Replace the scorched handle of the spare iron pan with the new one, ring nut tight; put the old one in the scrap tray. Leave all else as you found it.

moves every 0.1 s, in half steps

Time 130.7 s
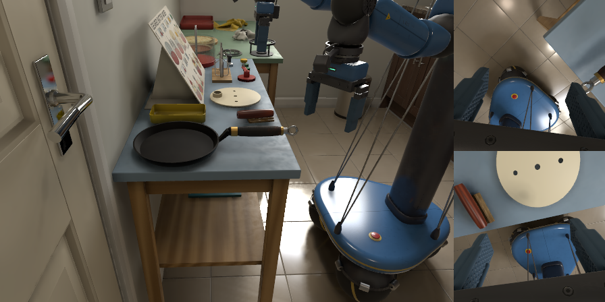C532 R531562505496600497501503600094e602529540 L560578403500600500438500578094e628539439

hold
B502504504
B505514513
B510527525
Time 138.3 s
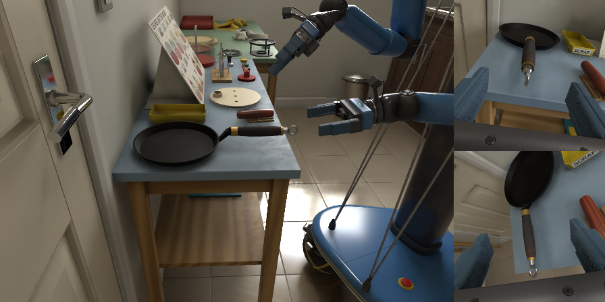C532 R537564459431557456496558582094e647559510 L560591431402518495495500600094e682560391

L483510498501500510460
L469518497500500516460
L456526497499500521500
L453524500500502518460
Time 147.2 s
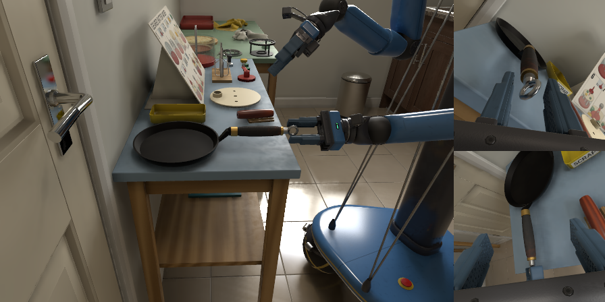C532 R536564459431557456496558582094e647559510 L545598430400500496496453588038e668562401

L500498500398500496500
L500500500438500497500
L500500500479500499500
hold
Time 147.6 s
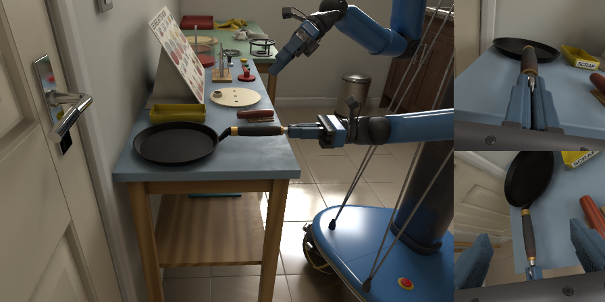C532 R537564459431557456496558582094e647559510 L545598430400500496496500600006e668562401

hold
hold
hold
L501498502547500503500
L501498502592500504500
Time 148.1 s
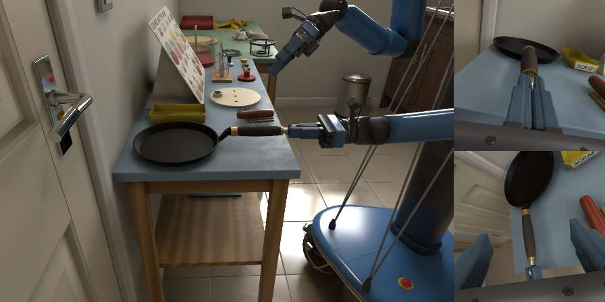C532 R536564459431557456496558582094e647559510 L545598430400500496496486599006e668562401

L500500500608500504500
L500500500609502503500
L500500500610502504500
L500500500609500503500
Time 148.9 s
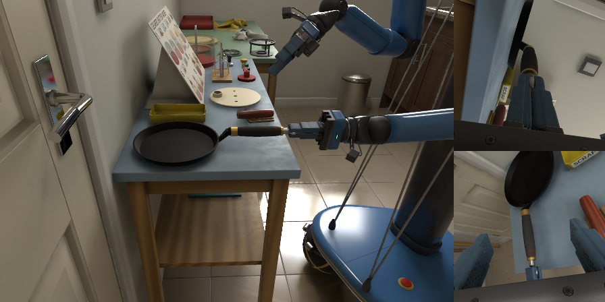C532 R537564459431557456496558582094e647559510 L545597430400500496501403477006e668562401

L500500500608500504500
L501502502609500503500
L500502500609502503500
L500502500605502504532
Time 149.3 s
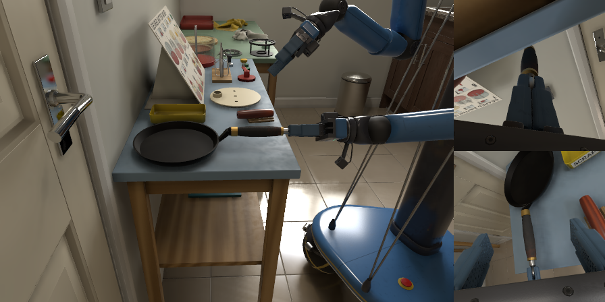C532 R537564459431557456496558582094e647559510 L545597430400500496504452413006e668562401

L500502500588500502500
L500500500561500501500
L500498500511502501500
L500498500462500498500
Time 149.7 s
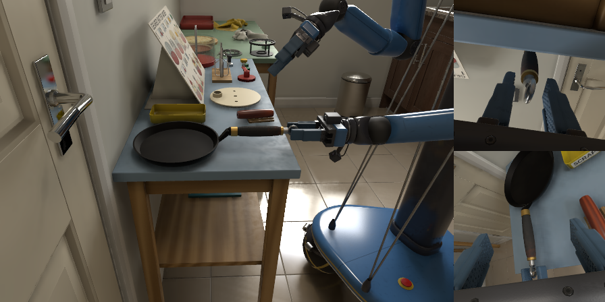C532 R536564459431557456496558582094e647559510 L545598430400499496504491400038e668562401

L500500500424500496500
L500500500401500497500
L500500500392500496500
L498498501390500496500
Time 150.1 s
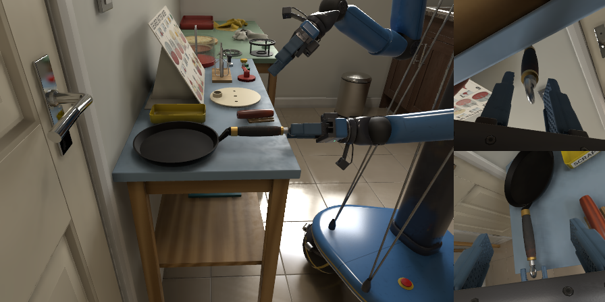C532 R537564459431557456496558582094e647559510 L545598430400500496503430428038e668562401

L500498500390500496500
L500500500391500497500
L500500500392500496500
L500500500392498496500
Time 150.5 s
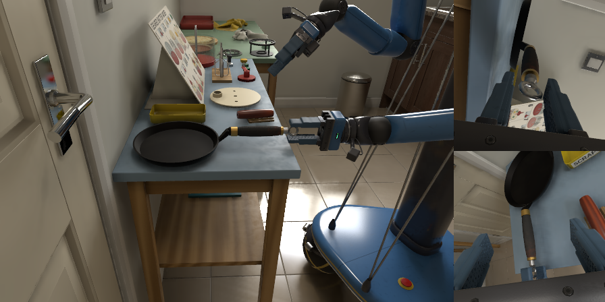C532 R536564459431557456496558582094e647559510 L545598430400500496500400494038e668562401

L500500500391500497500
L500500500391500497500
L502500499391500497500
L501498502390500496462
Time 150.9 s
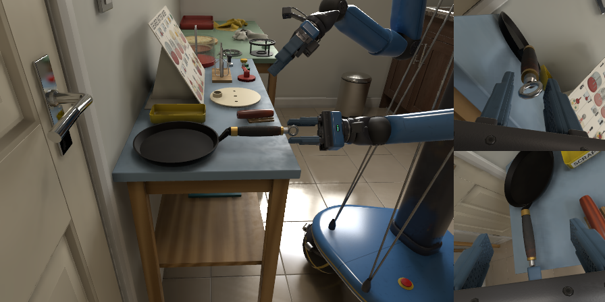C532 R536564459431557456496558582094e647559510 L545598430400500496497428569038e668562401

L500498500391498494500
L500500500398500496500
L500500500436500498500
L500500500479500499500
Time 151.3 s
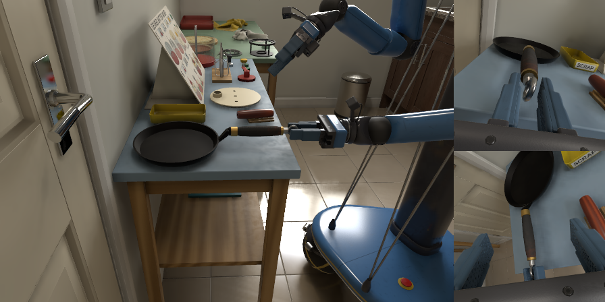C532 R537564459431557456496558582094e647559510 L545598430400500496496499600016e668562401

hold
hold
hold
hold
L500498500547500503500
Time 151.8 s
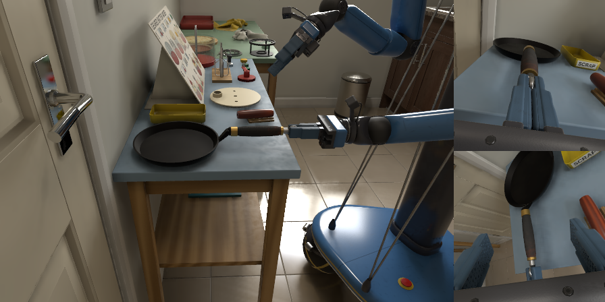C532 R536564459431557456496558582094e647559510 L545598430400500496496500600006e668562401

L500498500592500504500
L500498500608500504500
L500498500608502504500
L500500500610502504500
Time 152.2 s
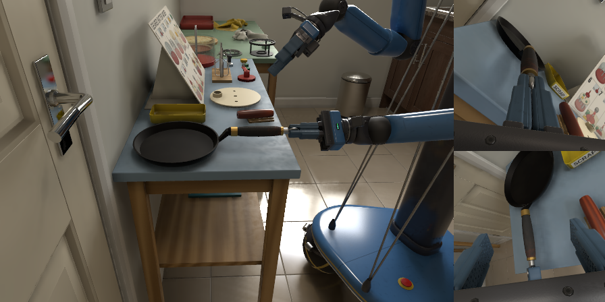C532 R536564459431557456496558582094e647559510 L545598430400500496497431573006e668562401

L501500502610500504500
L501500502609500503500
L500500500609502503500
L500502500608502504500
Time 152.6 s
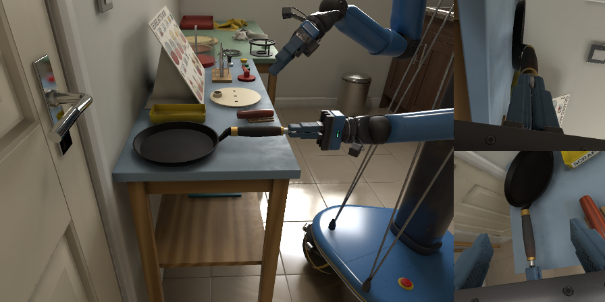C532 R536564459431557456496558582094e647559510 L545597430400500496500400497006e668562401

L501502502608500504500
L501500502610500504500
L500500500610502504500
L500500500609502503500
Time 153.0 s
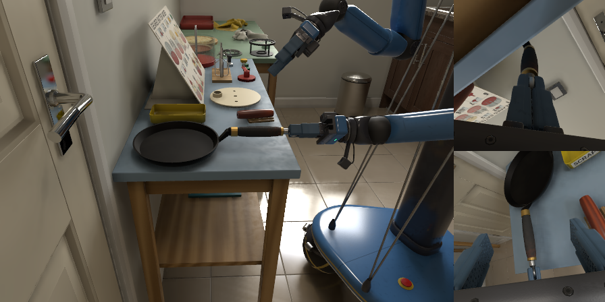C532 R536564459431557456496558582094e647559510 L545597430400499495504427432006e668562401

L500500500605502504532
L500502500588502502500
L500502500561502501500
L498502501510500499500
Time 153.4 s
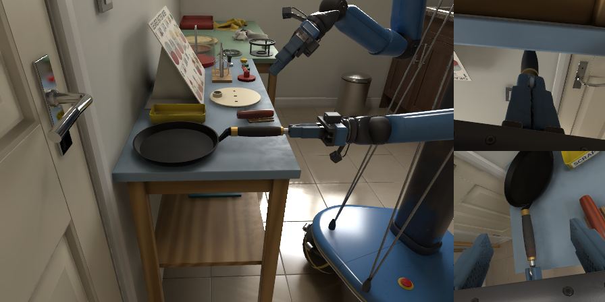C532 R537564459431557456496558582094e647559510 L545598430400500496504494400014e668562401

L498500501462500498500
L500498500425500497500
L502498499401500497500
L500498500392500496500
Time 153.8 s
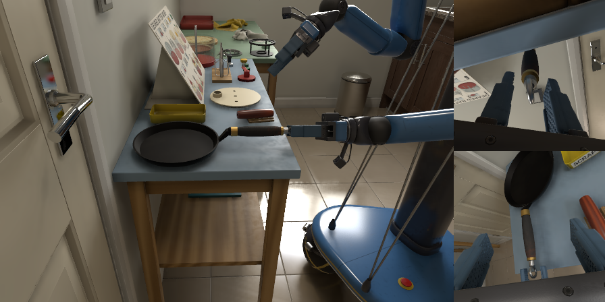C532 R536564459431557456496558582094e647559510 L545598430400500496504456411038e668562401

L500500500390500496500
L500500500390500496500
L500500500392500496500
L500498500392500496500
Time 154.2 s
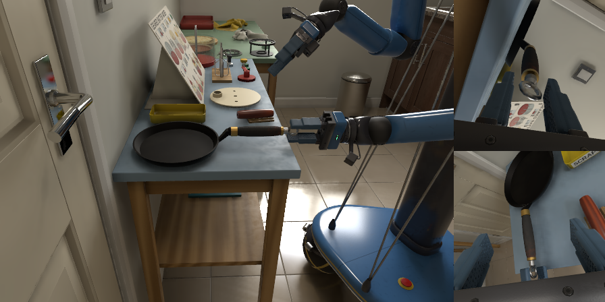C532 R536564459431557456496558582094e647559510 L545598430400500496501401483038e668562401

L500500500391500497500
L500500500391498497500
L500498500391498497500
L501498502391500494500
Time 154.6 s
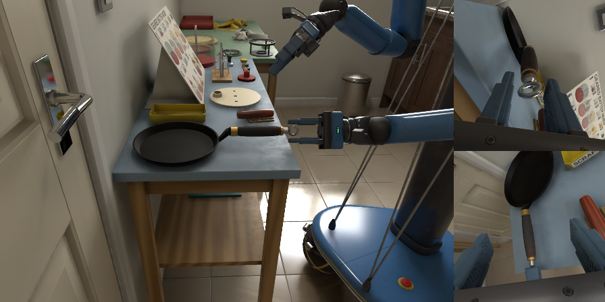C532 R537564459431557456496558582094e647559510 L545598430400499496498421561038e668562401

L500500500391500494462
L500500500391500497500
L500500500398500496500
L500500500436500498500
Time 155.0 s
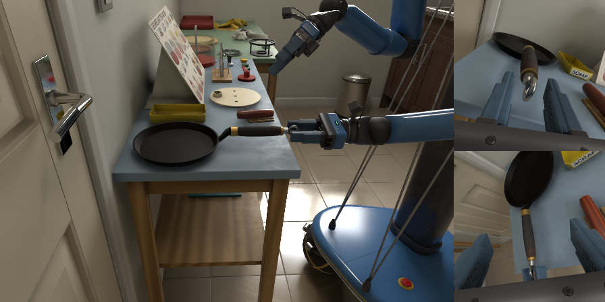C532 R537564459431557456496558582094e647559510 L545598430400500496496490599035e668562401

hold
L500498500497500500500
hold
hold
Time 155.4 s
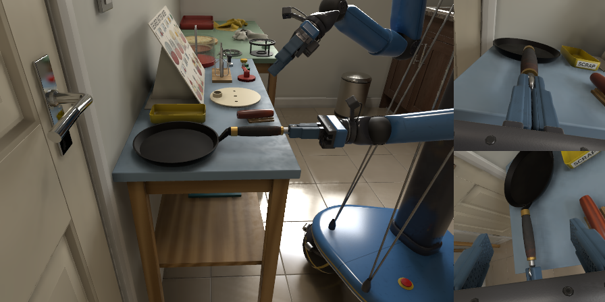C532 R536564459431557456496558582094e647559510 L545598430400500496496500600006e668562401

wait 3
L501498502
hold
hold
L501498502545502501500
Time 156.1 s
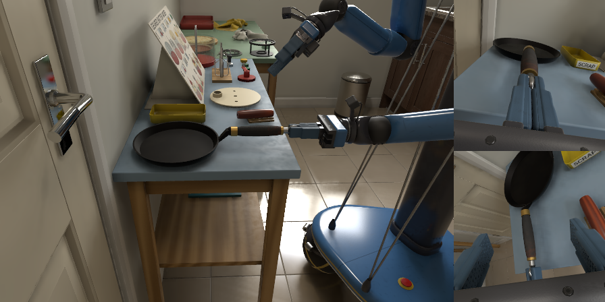C532 R536564459431557456496558582094e647559510 L545598430400500496496495600006e668562401

L501498502592502504500
L501498502608502504500
L501498502609502503500
L501500502609502503500
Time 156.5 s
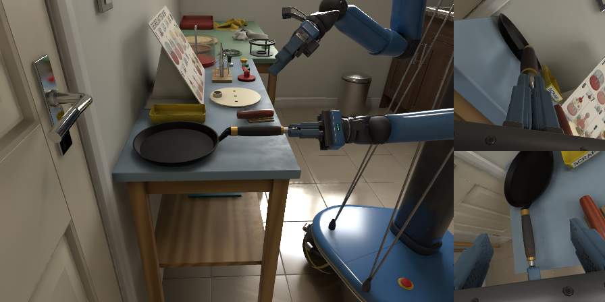C532 R536564459431557456496558582094e647559510 L545597430400500495497424565006e668562401

L501500502609502503500
L501498502610502504500
L501498502610502504500
L500500500608502504500
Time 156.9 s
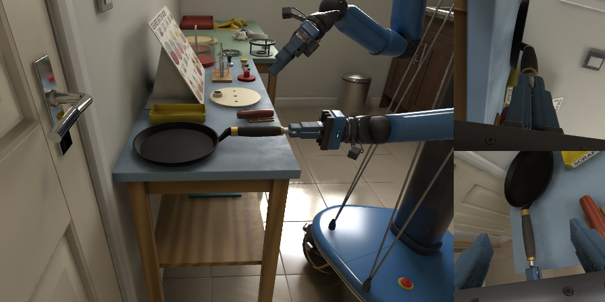C532 R536564459431557456496558582094e647559510 L545597430400500495501401487006e668562401

L500500500608502504500
L501500502610502504500
L501500502610502504500
L501500502608502504500
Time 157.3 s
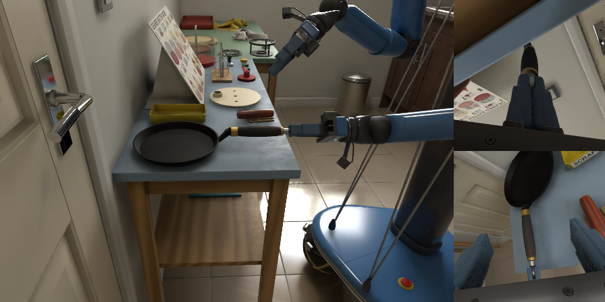C532 R536564459431557456496558582094e647559510 L545597430400500495504443418006e668562401

L501500502605502504532
L500500503589502504500
L498502501561502501500
L500500500510502499500
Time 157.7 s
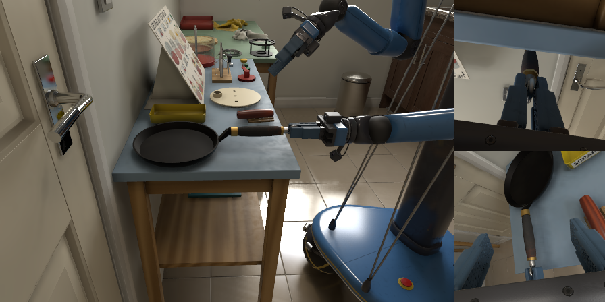C532 R537564459431557456496558582094e647559510 L545597430400500495505494400012e668562401

L500498500460500499500
L500500500422500497500
L500500500401500497500
L500498500392500496500
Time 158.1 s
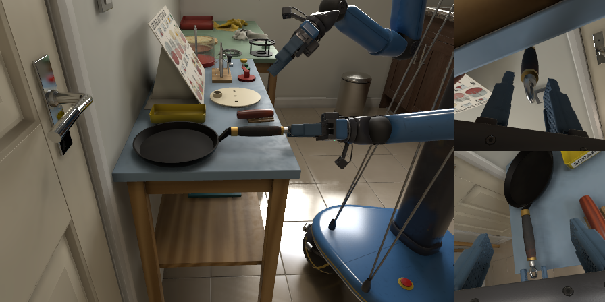C532 R536564459431557456496558582094e647559510 L545597430400500496504438422038e668562401

L500498500392500496500
L500500500392500496500
L500500500390500496500
L500500500390500496500
